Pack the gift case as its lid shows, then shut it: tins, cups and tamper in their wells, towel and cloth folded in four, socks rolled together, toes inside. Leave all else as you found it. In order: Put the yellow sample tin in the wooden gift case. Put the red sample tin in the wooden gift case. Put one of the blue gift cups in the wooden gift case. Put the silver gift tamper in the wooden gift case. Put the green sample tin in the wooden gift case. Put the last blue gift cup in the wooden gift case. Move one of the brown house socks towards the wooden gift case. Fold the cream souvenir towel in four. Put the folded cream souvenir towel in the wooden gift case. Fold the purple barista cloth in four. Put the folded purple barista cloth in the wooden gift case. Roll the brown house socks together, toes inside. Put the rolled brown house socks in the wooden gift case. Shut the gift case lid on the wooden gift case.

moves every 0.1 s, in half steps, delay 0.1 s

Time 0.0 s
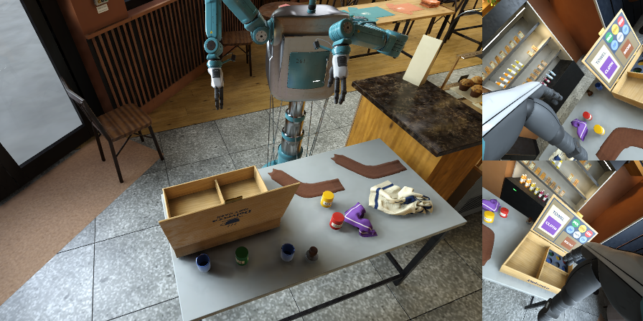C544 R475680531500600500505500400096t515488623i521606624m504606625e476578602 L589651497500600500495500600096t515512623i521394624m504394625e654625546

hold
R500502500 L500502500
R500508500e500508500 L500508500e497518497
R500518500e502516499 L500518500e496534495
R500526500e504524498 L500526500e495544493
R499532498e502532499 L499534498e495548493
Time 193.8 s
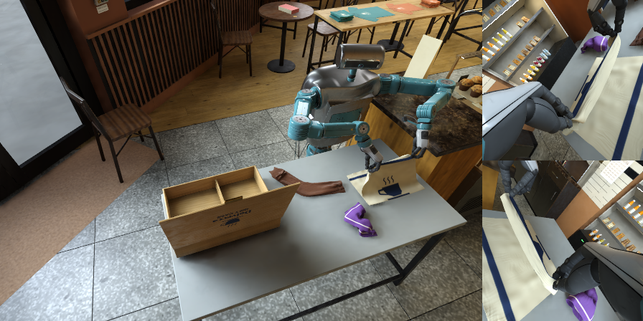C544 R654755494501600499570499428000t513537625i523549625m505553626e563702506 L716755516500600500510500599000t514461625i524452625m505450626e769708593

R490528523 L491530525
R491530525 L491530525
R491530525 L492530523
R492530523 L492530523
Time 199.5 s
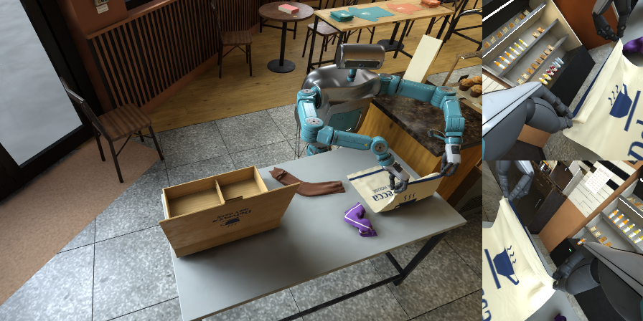C544 R667746456510599490569486429000t513537625i523549625m505553626e578703503 L730746478499599486510514598000t514461625i524452625m505450626e760708575

R485486543506500504500e483480505 L485486543506500500500
R485488543506500504500 L484488541508500499500
R484494541507500506500 L484494541510500498500
R486502540508500508500 L484502541511500500500
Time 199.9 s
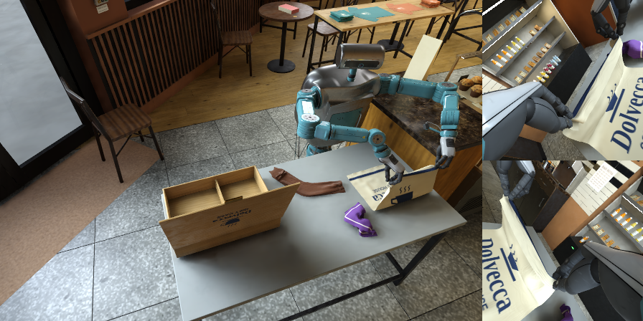C544 R664744465507600493569490429000t513537625i523549625m505553626e573699505 L726743487499600490510510599000t514461625i524452625m505450626e762705579

R488508539508500510500 L486510540511500500500
R487514538508500508500 L487516538511500500500
R488520533507500506500 L488520533510500498500
R489526531 L489524531506500500500
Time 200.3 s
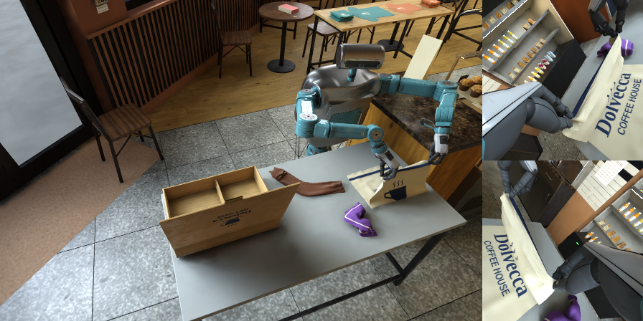C544 R661746474501600498569498428000t513537625i523549625m505553626e571698505 L723746495500600498510502600000t514461625i524452625m505450626e764704582

R490526528 L490526528
R490526528501498502500 L492528527
R491528525 L491528525
R491530525e487506501 L491528525
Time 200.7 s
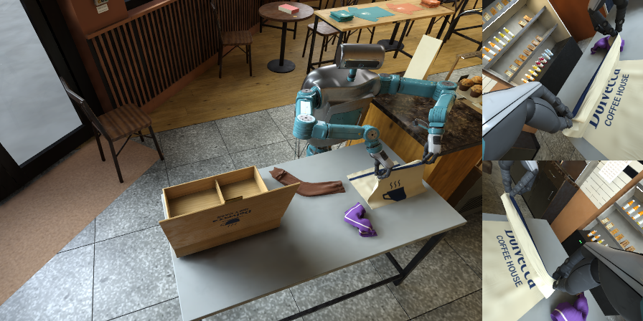C544 R659751480500600500570500429000t513537625i523549625m505553626e569700505 L721751502500600500509500600000t514461625i524452625m505450626e766706585

R491528525e492502501 L491526525
R491526525 L491528525
R489526526 L491528525
R489528526 L491528525
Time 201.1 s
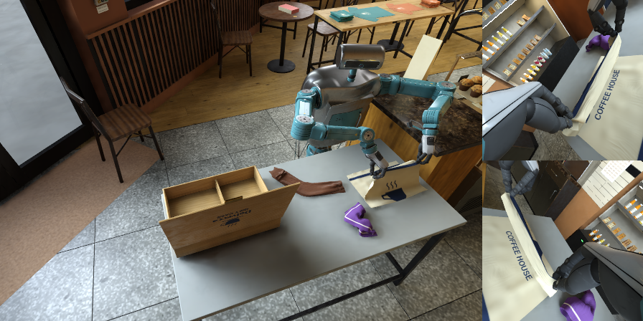C544 R657757485500600500570500429000t513537625i523549625m505553626e567701505 L719757507500600500510500600000t514461625i524452625m505450626e767709588

R491526525 L491526525e506504515
R491528525 L492528527
R491528525 L492526527
R491528525 L491528525
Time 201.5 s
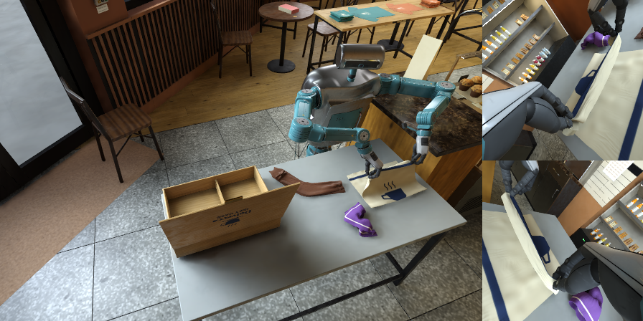C544 R655763490500600500570500428000t513537625i523549625m505553626e565704505 L718762512500600499510501600000t514461625i524452625m505450626e769711591

R491526525 L492526523
R492524523 L492524523
R494518518 L494518518
R496512510 L497512510
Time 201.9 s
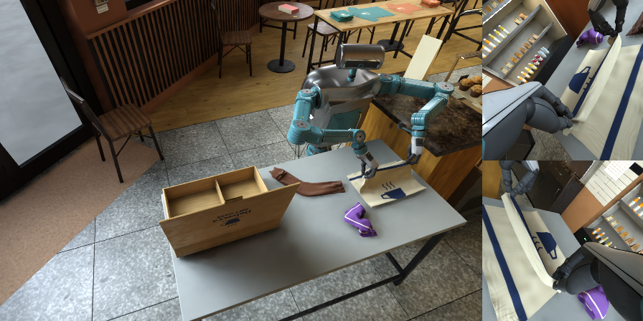C544 R654768496500600500570500429000t513537625i523549625m505553626e564708505 L716768517500600499510501600000t514461625i524452625m505450626e770714594

L500504504
hold
L500500500
hold
R498500501 L501502502
R496504506 L499506507
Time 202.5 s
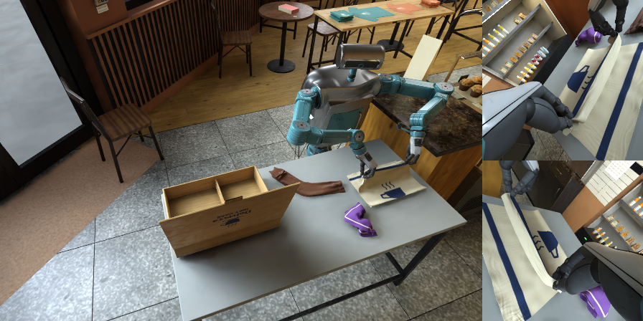C544 R653770497500600500570500429000t513537625i523549625m505553626e564709505 L715770518500600500510500600000t514461625i524452625m505450626e770714595

R495510513 L495510513
R492518518 L493516520
R492520523 L492520523
R491520525 L493522525
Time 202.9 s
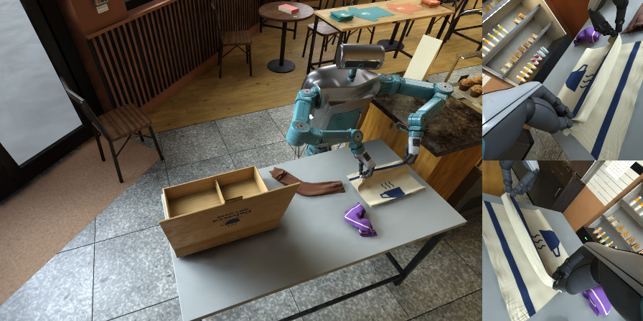C544 R652772499500600500570500429000t513537625i523549625m505553626e563710505 L714772521500600500510500600000t514461625i524452625m505450626e770716596

R491522525 L493522525
R491522525e500510500 L493522525
R492520523e500508500 L493520525
R492516523e500508500 L492516523
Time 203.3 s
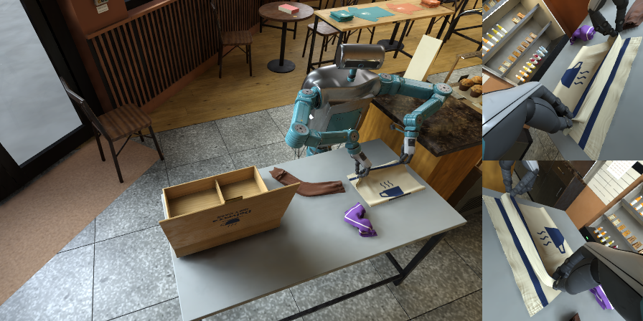C544 R650776505500600500570500428000t513537625i523549625m505553626e563713506 L713776526500600499510501600000t514461625i524452625m505450626e771718598

R493514520 L493514520
R492514518 L494512518
R495512513 L495512513
R496512506 L497514508
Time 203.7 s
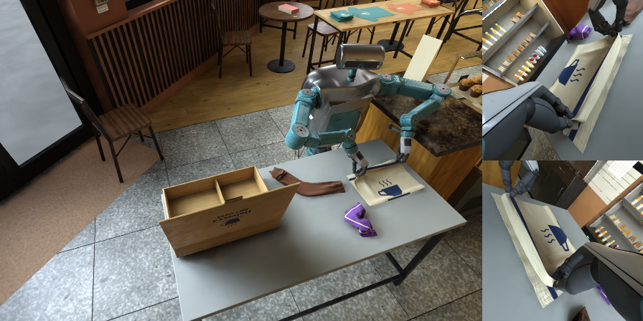C544 R649779509500600500570500429000t513537625i523549625m505553626e563715506 L711779530500600500510500600000t514461625i524452625m505450626e771720600

R500516500 L500516500
R502516495 L504516494
R503516490 L505516491e497500493
R503516490 L504516490
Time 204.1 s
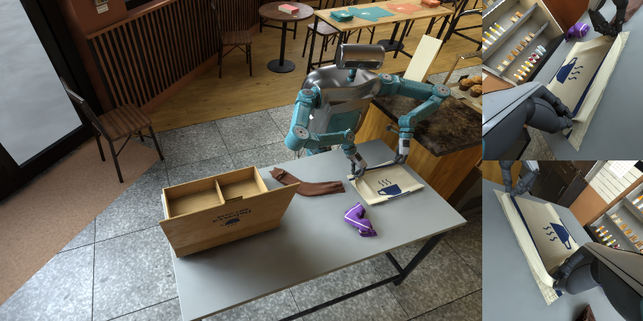C544 R649783510500600500570500429000t513537625i523549625m505553626e563717506 L711783531500600500510500600000t514461625i524452625m505450626e771722600

R503516490 L503514490
R501512493 L501512493
R502508495 L502508495
hold
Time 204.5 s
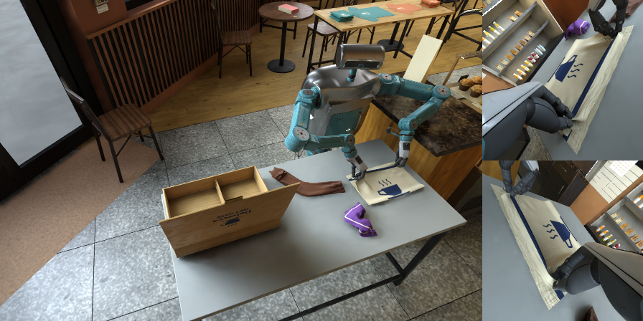C544 R649786508500600500570500429000t513537625i523549625m505553626e563719506 L711786529500600500510500600000t514461625i524452625m505450626e770722599

hold
R500496496 L501496497
R501488493 L504488494
R504478488 L506476489
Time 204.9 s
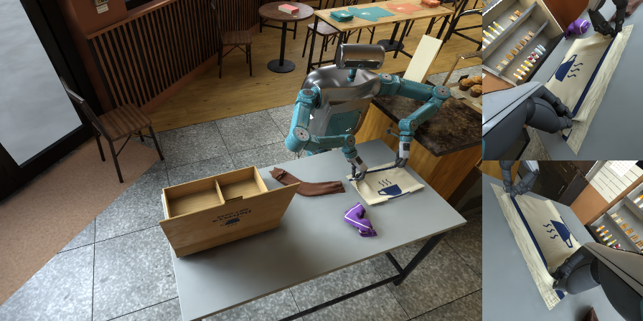C544 R649786507500600500570500429000t513537625i523549625m505553626e563719506 L712786529500600500510500600000t514461625i524452625m505450626e770722598

R505468485 L507466484
R506462478 L509462479
R508460473e502466499 L508460473
R512456467 L512458467
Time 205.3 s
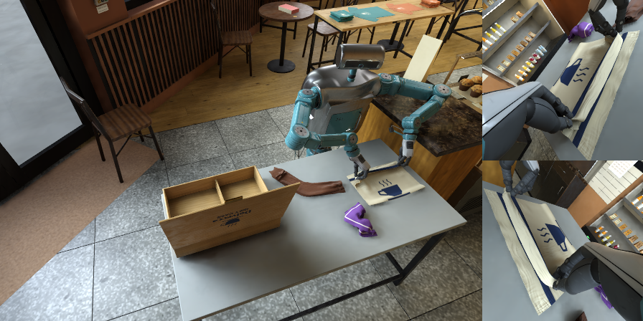C544 R650780504500600500570500429000t513537625i523549625m505553626e563715506 L713779525500600500510500600000t514461625i524452625m505450626e770719598

R514454462 L514454462
R515454457 L515454457
R514454455 L515454457
R515454457 L515456457e493474479
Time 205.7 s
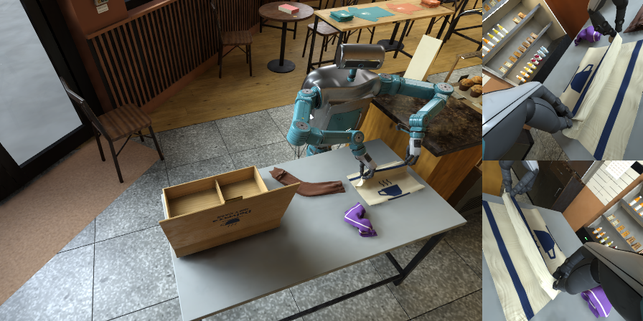C544 R653771497500600500570500429000t513537625i523549625m505553626e564708505 L715771519500600500510500600000t514461625i524452625m505450626e770715594

R515456457 L517454456
R516456455499500498500 L516456455
R515458453497500497500e509478501 L518458454496500500500
R517462452496500495500e511482500 L518462454494500500500
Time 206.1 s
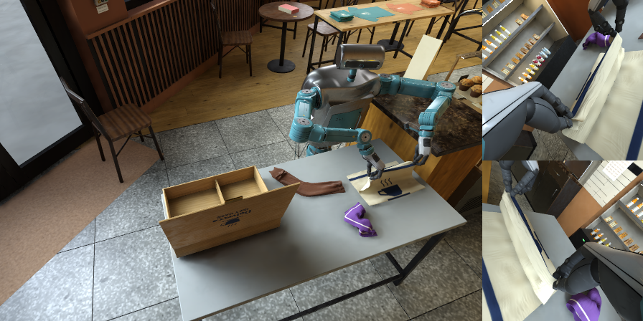C544 R657760486500600500570500429000t513537625i523549625m505553626e566704505 L719760508500600500510500600000t514461625i524452625m505450626e768710589

R517466452496500495500e513488499 L519464451492500501500
R516466450494500496500e513490499 L518466449492500501500
R518466449493500494500 L519468451491500499500
R516472450493500494500 L519474451491500499500
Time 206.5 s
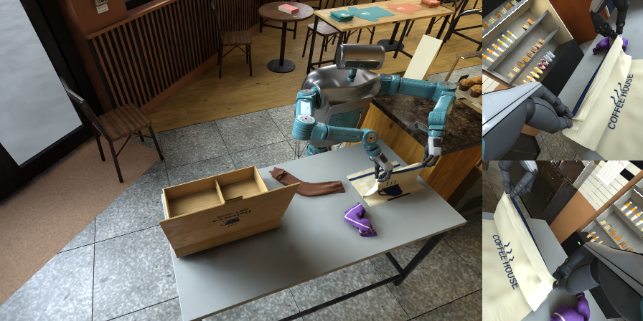C544 R660753476503600497570495429000t513537625i523549625m505553626e569700505 L723752497499600495510505599000t514461625i524452625m505450626e766707585

R516482450493500494500 L519480451494500500500
R516490450 L517490452494500500500
R517498452496500495500 L517496452493500499500
R515500453493500494500 L520500453494500500500
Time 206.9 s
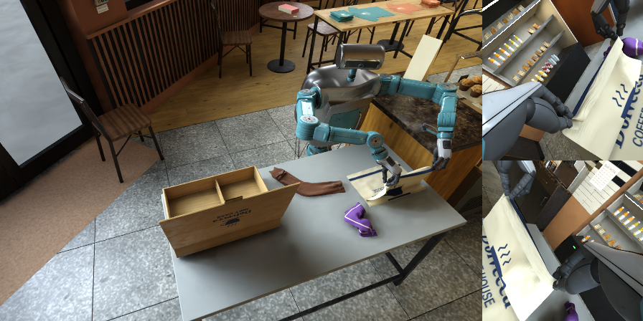C544 R664748465507600493570490429000t513537625i523549625m505553626e573701504 L726748486499599490510510599000t514461625i524452625m505450626e763707580

R515502453494500496500 L518502454494500500500
R515500453496500495500e524502496 L518502454494500500500e484500476
R517500456496500495500 L517500456494500500500
R510498468 L512498467494500500500
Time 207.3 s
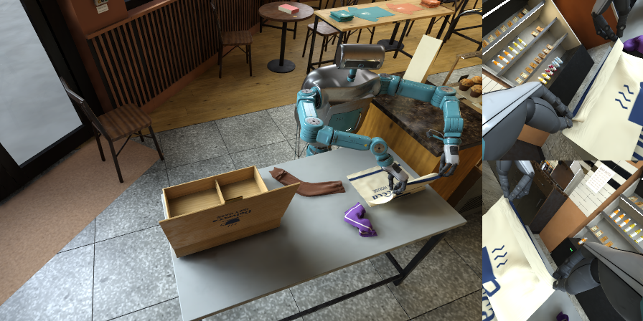C544 R668748454510599490569485429000t513537625i523549625m505553626e578703503 L730748476498599486510514598000t514461625i524452625m505450626e760708575

R507500480497500499500 L509500479
R503500490 L504500490
hold
R499500498 L500500500
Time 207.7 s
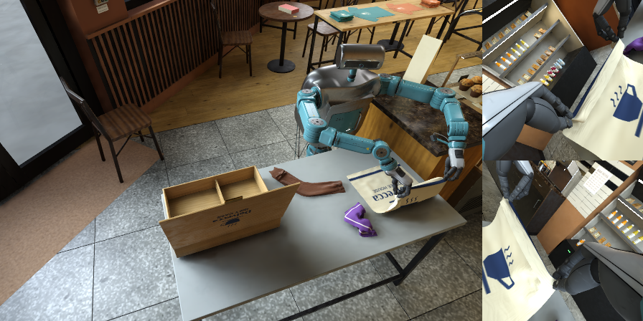C544 R670748449512599488569483430000t513537625i523549625m505553626e581704503 L732748471498599483510517598000t514461625i524452625m505450626e758709572

hold
R500500500
hold
hold
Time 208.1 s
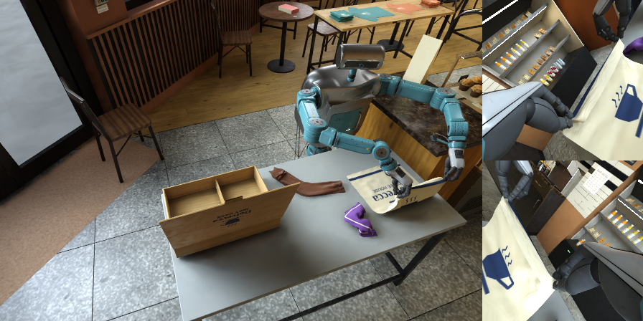C544 R670748449512599488569483430000t513537625i523549625m505553626e581704503 L732748471498599483510517598000t514461625i524452625m505450626e758709572

R497498510 L497498510
R493494520501500502500 L493494520502500499500
R489488531503500503500 L489488531504500498500
R486486538506500504500 L486486538506500500500
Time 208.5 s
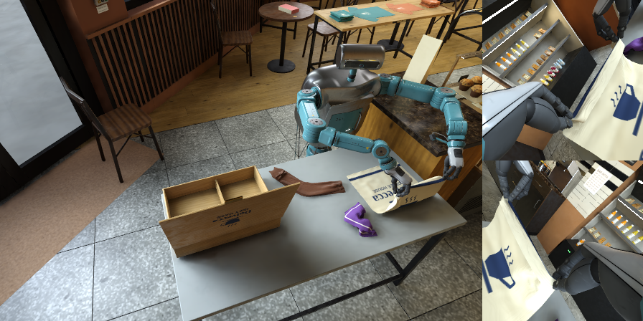C544 R669748451511599488569484430000t513537625i523549625m505553626e580703503 L731748473498599483510517598000t514461625i523452625m505450626e759708573

R483486544506500504500 L483486544508500499500
R483486544504500505500 L484488545508500499500
R485488543505500507500 L485488543508500499500
R485492543508500508500e487480505 L485490543509500501500
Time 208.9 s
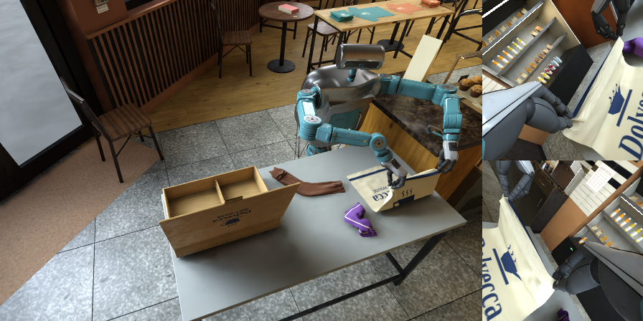C544 R666745460508599491569488429000t513537625i523549625m505553626e575700504 L728745482499599488510512599000t514461625i524452625m505450626e762706578

R485500543510500509500 L485500543513500499500e505484513
R487510542510500509500 L484510541514500498500
R487518538508500508500 L487518536513500499500
R488526535507500506500 L488526535509500501500
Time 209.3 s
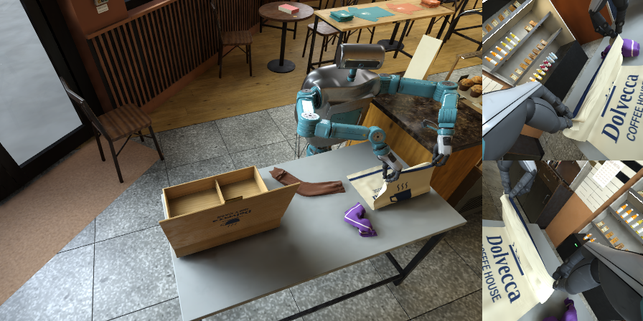C544 R663744468503600496570495428000t513537625i523549625m505553626e573697505 L725744490500600495510505599000t514461625i524452625m505450626e763704581

R489528531 L488530533
R489530531 L489530531
R489532531 L490530528
R488532529 L490532528
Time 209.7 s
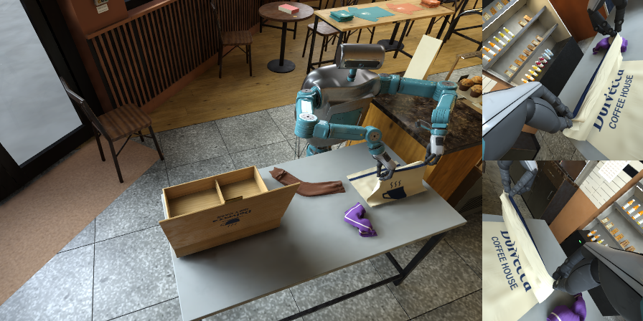C544 R660750477500600500570500428000t513537625i523549625m505553626e570699505 L722750499500600500510500600000t514461625i524452625m505450626e765706584

R488532529 L489532531
R491532530 L489532531
R491530530 L491532530
R489530531 L491532530
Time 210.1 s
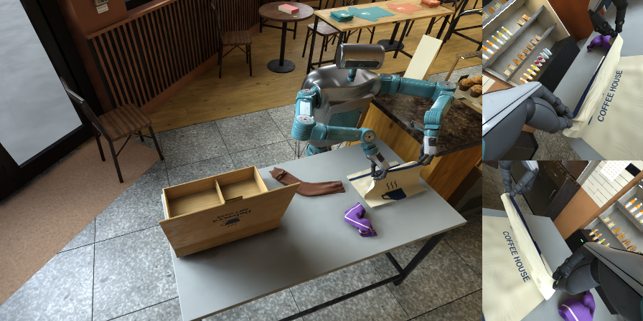C544 R658757483500600500570500428000t513537625i523549625m505553626e567702505 L720756504500600500510501600000t514461625i524452625m505450626e767709588

R488532529e494510500 L491532530
R488532529e494508500 L489532531e506506515
R490532528 L491530530
R488530529 L490528528
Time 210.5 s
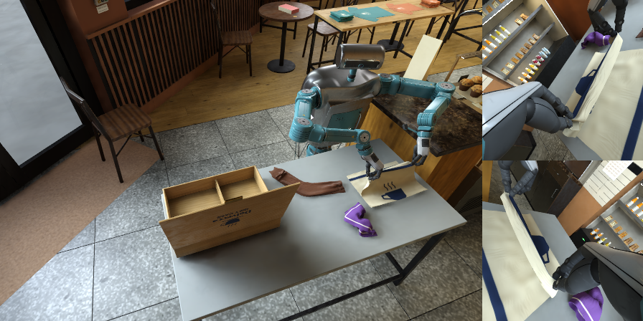C544 R656764490500600500570500428000t513537625i523549625m505553626e565704505 L718764511500600500510500600000t514461625i524452625m505450626e769711591

R490530528 L489530526
R493528525 L493530525
R493528520 L494528522
R492526518 L493526520
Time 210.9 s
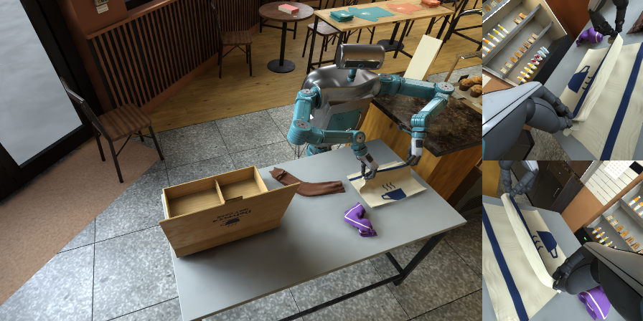C544 R654770495500600500570500428000t513537625i523549625m505553626e564708505 L716770516500600500510500600000t514461625i524452625m505450626e770714594

R492524518 L493524516
R493524516 L495524515
R497524510 L497524510
R498524505 L498524505
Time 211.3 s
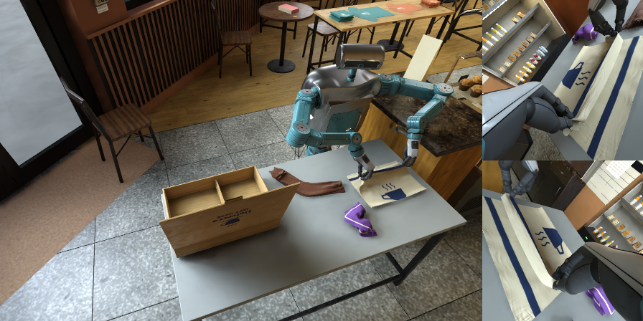C544 R652775499500600500570500428000t513537625i523549625m505553626e564712505 L715775520500600500510500600000t514461625i524452625m505450626e770717595

R498522501 L501522502
R500522500e504506498 L500522500
R500522500 L500522500
R500522500 L500522500
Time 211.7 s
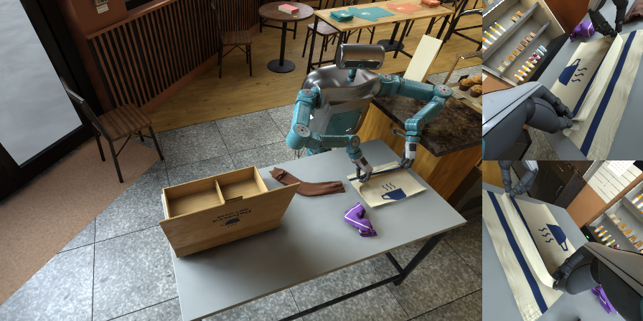C544 R652780500500600500570500428000t513537625i523549625m505553626e564714505 L714780522500600500510500600000t514461625i524452625m505450626e770719595

R500518500 L500518500
R500512500 L500512500
L502506499
hold
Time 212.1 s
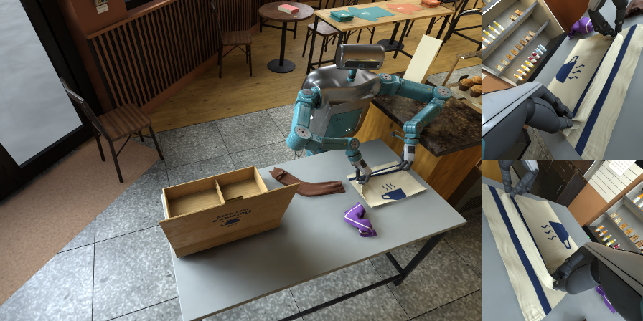C544 R652785500500600500570500428000t513537625i523549625m505553626e565717505 L714785521500600500510500600000t514461625i524452625m505450626e770721595

R499502498
hold
hold
R498502501 L501502502
R499504503 L499506503
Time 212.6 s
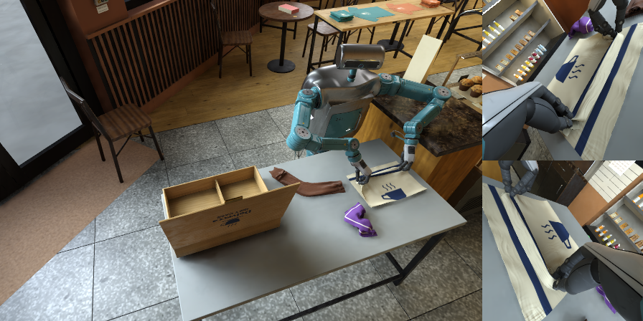C544 R652785500500600500570500428000t513537625i523549625m505553626e565717505 L714785521500600500510500600000t514461625i524452625m505450626e770721595

R498508505 L498508505
R497508508 L499508507
R496506510 L496504512
R493502516 L495502515
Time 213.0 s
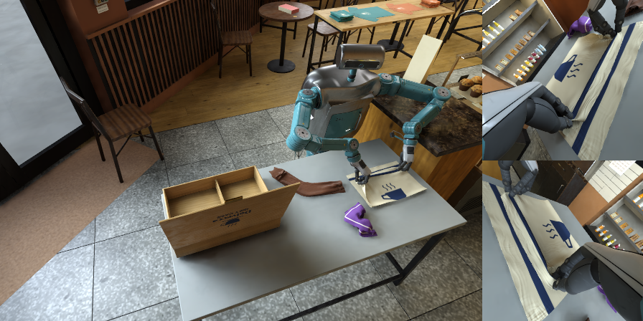C544 R652786501500600500570500428000t513537625i523549625m505553626e565718505 L714786522500600500510500600000t514461625i524452625m505450626e770722596

R492502518 L494500518e502494506
R492502518 L494500518
R492502518 L494500518
R494502518 L494502518
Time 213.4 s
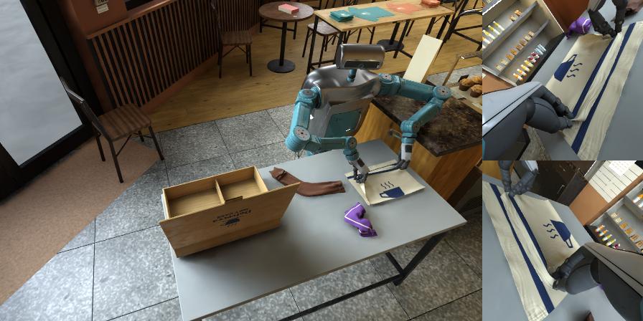C544 R650786504500600500570500428000t513537625i523549625m505553626e564718505 L713786526500600500510500600000t514461625i524452625m505450626e770722597

R495502515 L495500515
R496502510 L496500512
R496502506
hold
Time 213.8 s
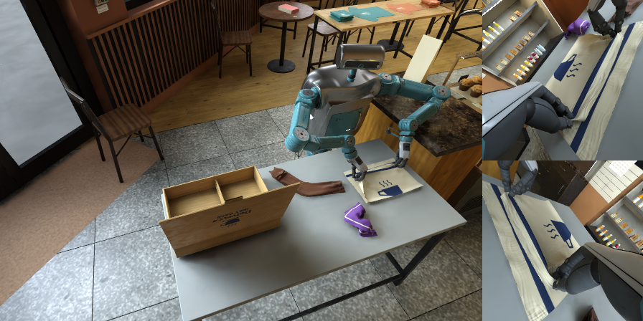C544 R649786507500600500570500428000t513537625i523549625m505553626e563719506 L712786529500600500510500600000t514461625i524452625m505450626e770722599

hold
hold
R500498500 L500498500
R499494503 L500494500
R499490503 L501490502
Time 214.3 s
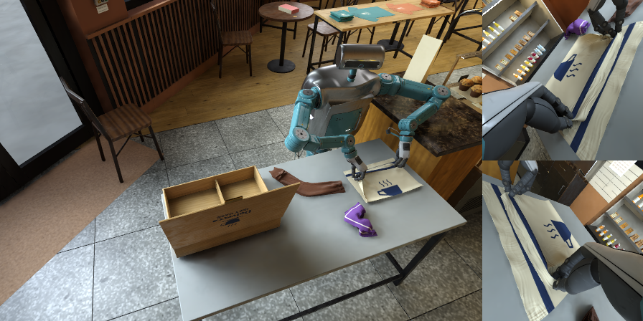C544 R649786508500600500570500428000t513537625i523549625m505553626e563719506 L711786529500600500510500600000t514461625i524452625m505450626e770722599

R499488503 L500488504
R498492505 L497490508
R496496510e500492500 L496496512
R495498515 L495500515
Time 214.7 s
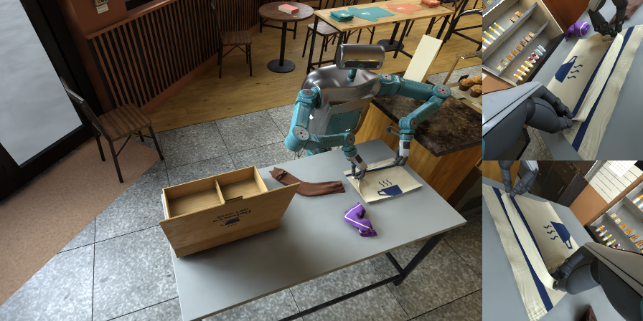C544 R649784509500600500570500428000t513537625i523549625m505553626e563718506 L711784530500600500510500600000t514461625i524452625m505450626e771721599

R494498518 L494500518
R494500518 L495500515
R493500516 L495500515
R495502513 L496500512
